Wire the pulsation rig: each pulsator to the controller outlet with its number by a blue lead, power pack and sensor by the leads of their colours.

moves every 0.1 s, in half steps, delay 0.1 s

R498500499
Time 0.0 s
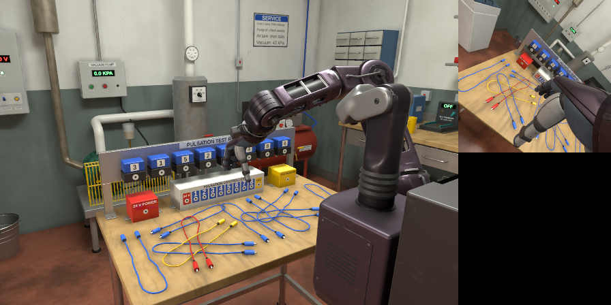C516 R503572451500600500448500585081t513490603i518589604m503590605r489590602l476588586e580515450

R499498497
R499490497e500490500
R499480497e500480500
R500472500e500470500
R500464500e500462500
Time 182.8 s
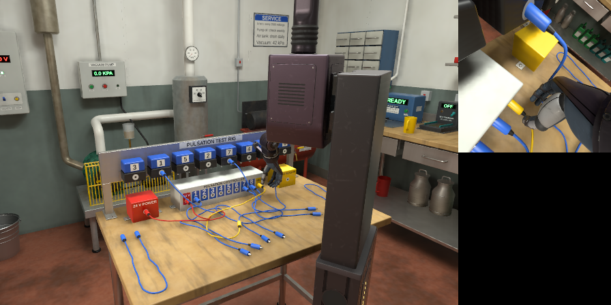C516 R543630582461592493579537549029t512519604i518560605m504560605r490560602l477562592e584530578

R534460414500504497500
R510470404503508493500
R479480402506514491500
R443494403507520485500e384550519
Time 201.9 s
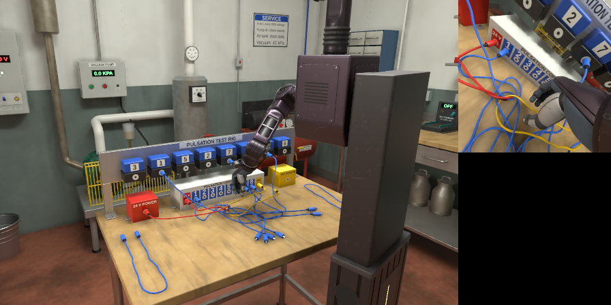C516 R509629549503599485451514586025t513520605i518558605m503558605r490559602l477561592e558540572

hold
hold
hold
R500502500
R499508504
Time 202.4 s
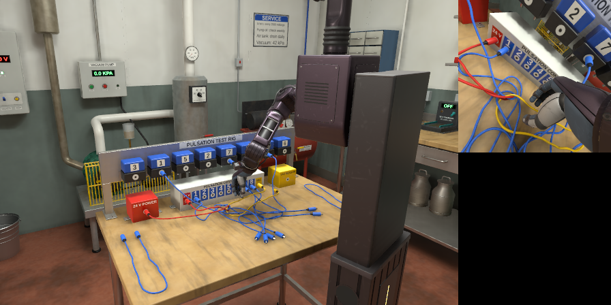C516 R509630549502599485451514586025t513520605i518558605m503558605r490559602l477561592e558540572

R497518510
R494526516502500501500
R494530516
R495532512
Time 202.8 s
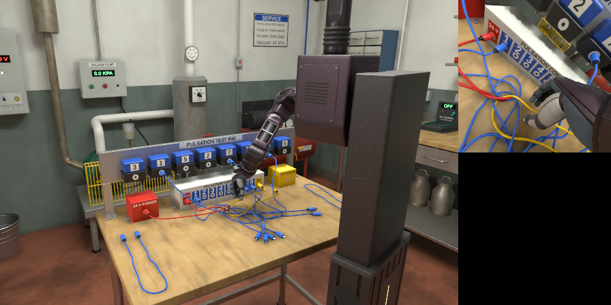C516 R509636553502599486451514586025t513520605i518558605m503558605r490559602l477561592e558543571

R496528507
R497524503
R499516502
R498508499
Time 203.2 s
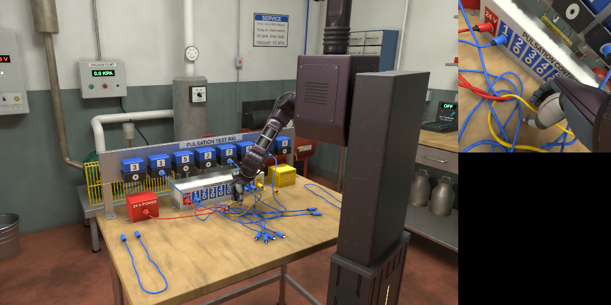C516 R508640554502599486451514586025t513520605i518558605m503558605r490559602l477561592e558547569

hold
R500500497
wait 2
Rt500506499i500496500m500495500r500494500l500495500
hold
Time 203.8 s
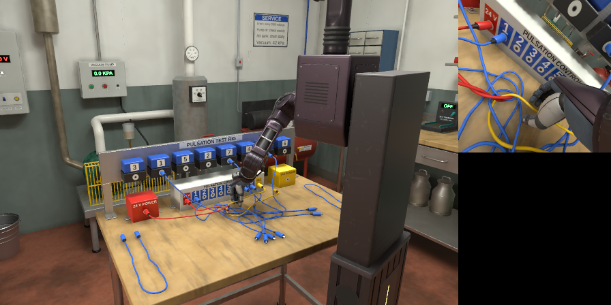C516 R508641554502599486451513586023t513521605i518557605m503557605r490557602l477560592e558547569

Rt500505500i500496500m500495500r500494500l500494500
Rt500503500i500496500m500495500r500494500l500494500
Rt500503500i500496500m500495500r500494500l500494500
Rt500504500i500495500m500495500r500494500l500494500
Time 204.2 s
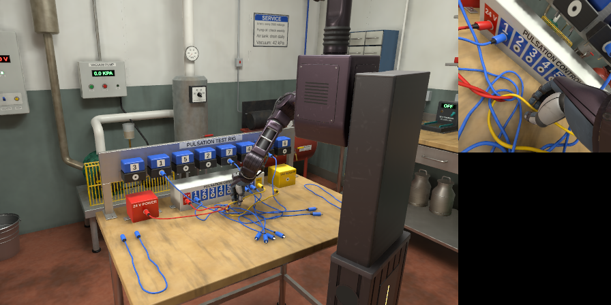C516 R508641554502599486451513586012t513527604i518552605m503550605r490549603l477552592e558547569

Rt500504500i500495500m500495500r500494500l500494500
Rt500504500i500495500m500495500r500495500l500494500
Rt500504500i500495500m500495500
Rt500504500i500495500m500495500r500494499l500495500
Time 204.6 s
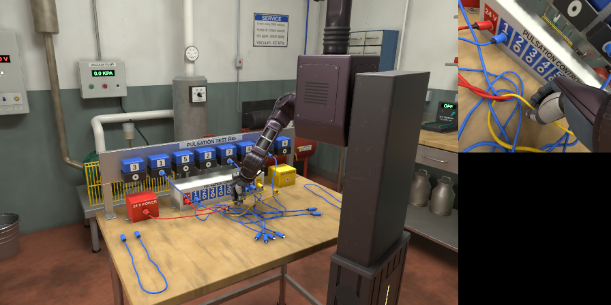C516 R508641554502599486451513586001t513531604i518546605m503544605r489543603l476545592e558547569

Rt500505500i500495500m500494500l500495499
Rt500505500i500494499m500495500
R500498497t500505500r500499500
R501496496t500507499
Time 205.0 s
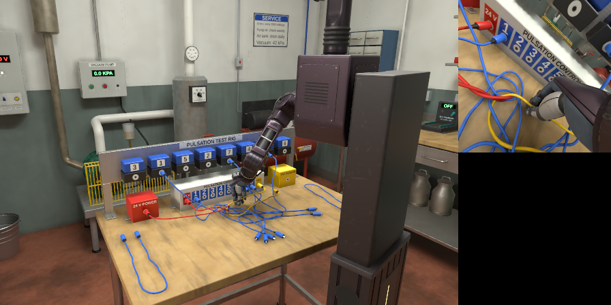C516 R508641554502599486451513586000t513534605i518542605m503539606r489538602l476540591e558547569

R507492495498502499500t500506498m501497499
R515486491497504497500t501510496i499494498m501496498
R527482489496508499500
R539484488494516498500
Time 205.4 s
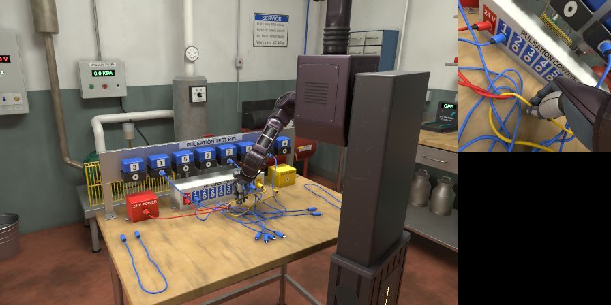C516 R511638553502599484454516587000t513536605i518542605m503539606r489538602l476540591e560546571

R548486485491524495500e523494513
R554490485491528495500e525496513
R555492486490530497500
R558492486490532497500
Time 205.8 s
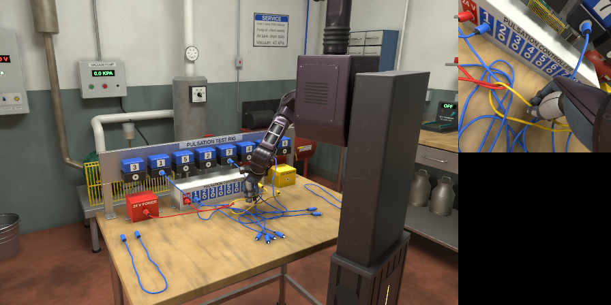C516 R522636550501597477473523593000t513536605i518541605m503538606r489538602l476540591e566545574

R559492491491530498500
R561494496494530498500
R560496500496528499500
R560498503496528499500
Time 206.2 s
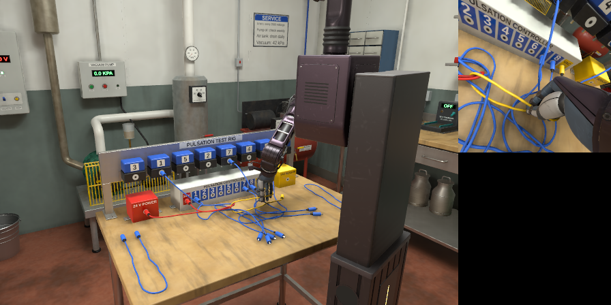C516 R534634549496596472493528596000t513536605i518541605m503538606r489538602l477541592e575546577

R561498504497528500500
R562496500497528500500l500499500
R565496497498528499500
R568498496498530499500
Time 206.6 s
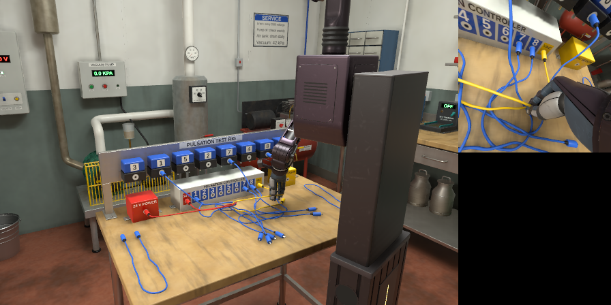C516 R545634552490595472512530595000t513536605i518541605m503538606r489539602l480545593e586546579

R567500501498528499500
R565500507498524499500
R555502524500520500500e546484504
R548506537498518499500l497499500
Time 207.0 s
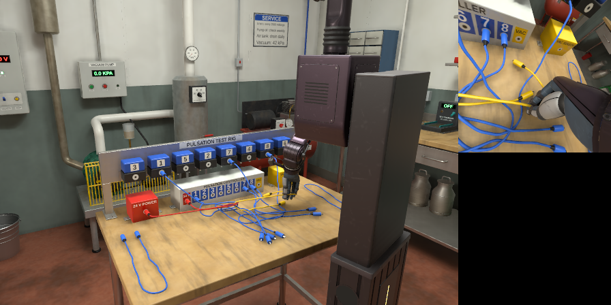C516 R558634554485595472527531591000t513535605i518541605m504538606r489539602l480541592e597544579

R545506542500516500500
R547506544500514500500
R549506541501512498500i499495498
R549506541501512498500e553490492
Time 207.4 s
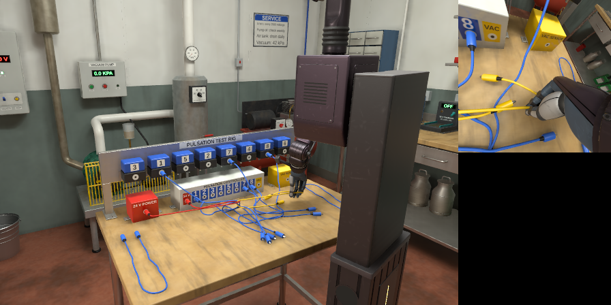C516 R566635563483595473537531588000t514533605i518540605m504537605r489539602l481540592e606541579

R544506544500512500500e554496488
R536508545500510500500l496500500e544500487
R524508543500506500500e530498491
R517508542501506498500
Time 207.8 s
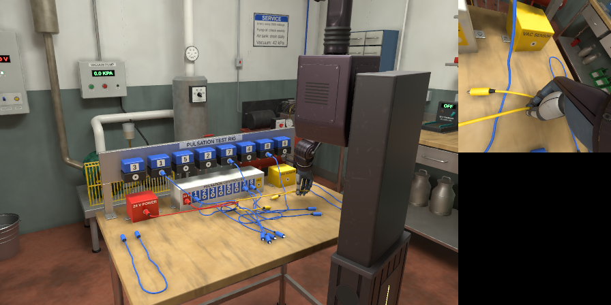C516 R573637572481595474543532585000t513534605i518540605m504537605r489539602l481540591e615540577

R514508545503506500500
R514508545502506501500
R516508544500506500500
R517508540
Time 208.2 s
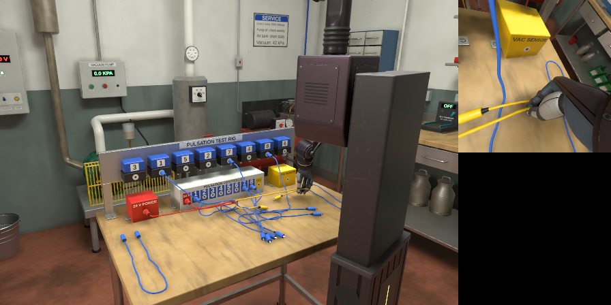C516 R575639580480595475547532583000t513533605i518540605m504537605r489539602l481540591e617539577

R513506531501504498500
R511502522
R507500514
hold
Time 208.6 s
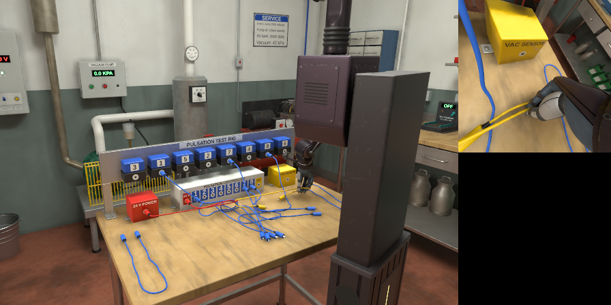C516 R577640585480595476549531582000t513533605i518540605m504537605r489539602l481540591e617539577

hold
R503500503
hold
R502498501
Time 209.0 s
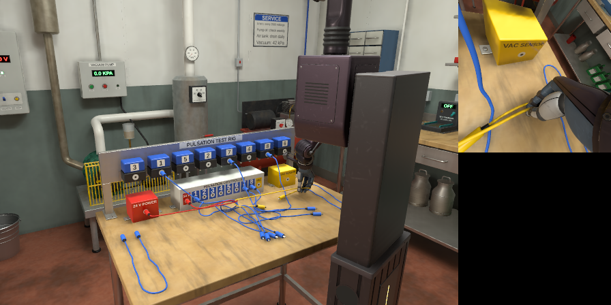C516 R577640585480595476549531582000t513533605i518540605m504537605r489539602l481540591e617539577

R500494500
R494486495499500502500
R486474486
R478464479499500502500
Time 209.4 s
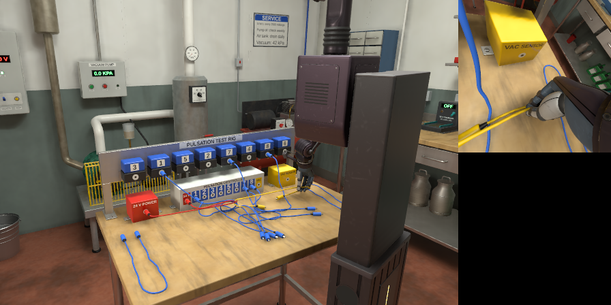C516 R576637583479595475549532581000t512534605i518540605m504537605r489539602l480540591e618538577

R469454475497500503500
R466448472
R466442469496500502500
R466438472495498503500
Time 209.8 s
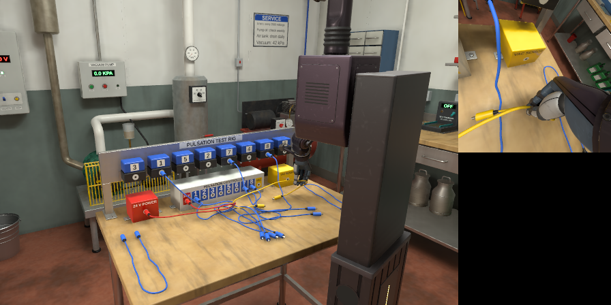C516 R569626578477594474548534581000t512535605i518540605m504538605r489538602l479540591e619534578

R466432472495498503500
R467428471495500503500e501470506
R467428471493500502500
R463430472493500502500
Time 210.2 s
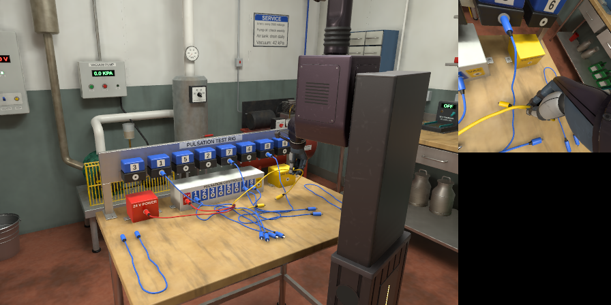C516 R563611572475592470547538579000t512535605i518540605m504538605r489538602l478540592e619528579

R459434471495498503500e480474509
R453438469e463464516
R449442468496498502500e446458518
R444444467e438452519
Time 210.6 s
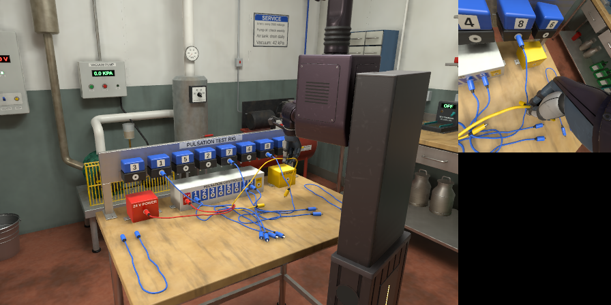C516 R553598566474591467545542579000t512535605i518540605m504538605r489538602l478540592e611521582

R443444469497496500500
R443446469e430438510
R444450470499496502500e425428503
R440452472499494502500e426428496
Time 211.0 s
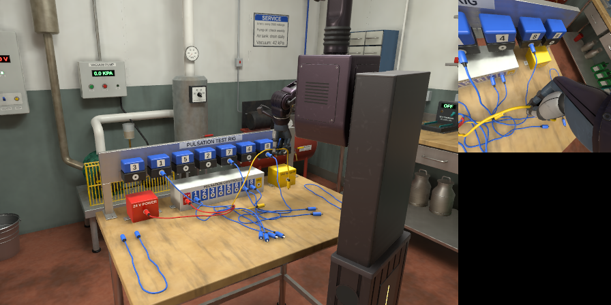C516 R541587560474590465543543579000t512535605i518540605m504538605r489538602l478540592e596509584

R438458472500492500500e425442490
R438462475501492498500e425446485
R435464475501492498500e426454480
R435466475501492498500e434464479
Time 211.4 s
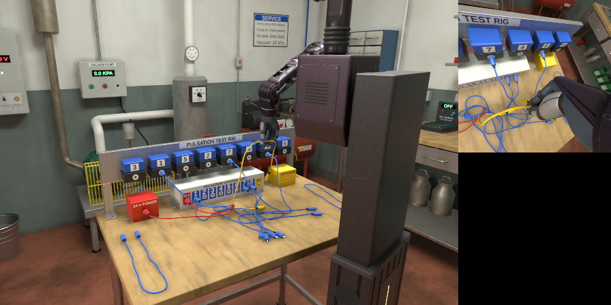C516 R528579554477591464539542582000t512535605i518540605m504538605r489538602l478540592e579497581

R436466474502490501500e439462473
R439466476502490501500e443460469
R439466476503492500500e444468470
R441468477503492500500e450478472
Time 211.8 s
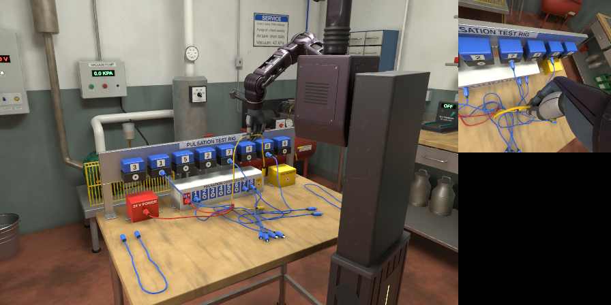C516 R515572550480591464534541585000t512535605i518540605m504538605r489538602l478540592e567490574

R444470477503490500500e454472468
R450472479503492500500e457470464
R451472481503492500500e460476467
R454474480503492500500
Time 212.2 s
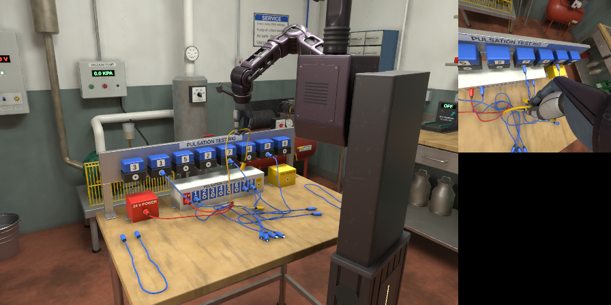C516 R503565545483592465528539588000t512535605i518540605m504538605r489538602l478540592e557484568

R460478483503492500500
R472484487e478488477
R482490490
R492494494502498501500
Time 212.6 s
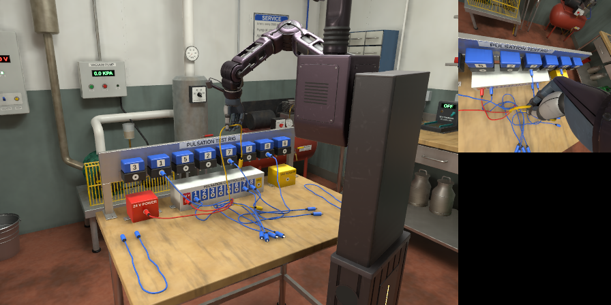C516 R497562543484592465526538589000t512535605i518540605m504538605r489538602l478540592e553482563

hold
hold
hold
hold
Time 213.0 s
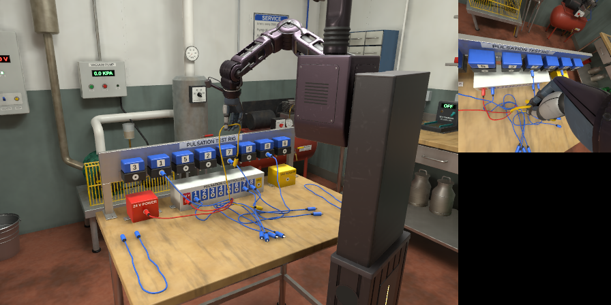C516 R497562543484593466525537589000t512535605i518540605m504538605r489538602l478540592e552482563

hold
hold
hold
hold
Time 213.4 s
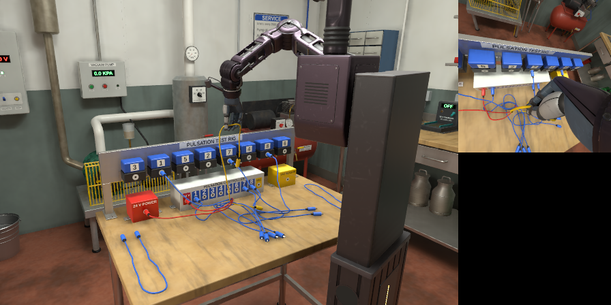C516 R497562543484593466525537589000t512535605i518540605m504538605r489538602l478540592e552482563

hold
hold
hold
hold
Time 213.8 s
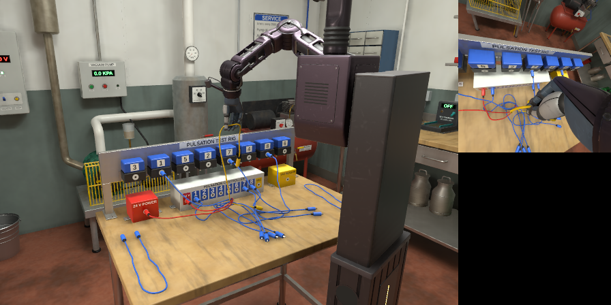C516 R497562543484593466525537589000t512535605i518540605m504538605r489538602l478540592e552482563

hold
hold
hold
hold
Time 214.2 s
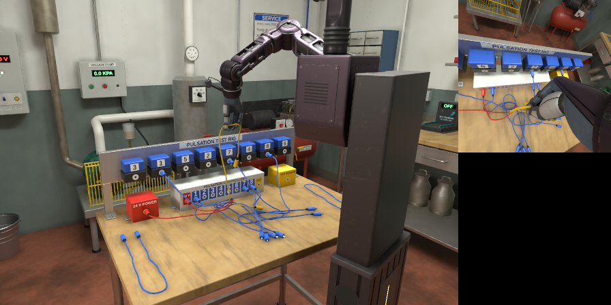C516 R497562543484593466525537589000t512535605i518540605m504538605r489538602l478540592e552482563

hold
hold
hold
hold
